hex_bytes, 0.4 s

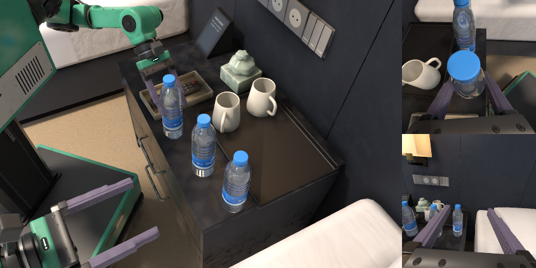R -93 461 220, 85 10 51, 51 3 -86, 80. L -73 652 608, 37 76 -53, -82 -1 -58, 55. Camera 789, 0 79 62, 100 0 0

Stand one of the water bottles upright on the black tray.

800800800800800800000A9D7AF5B88008008006ED
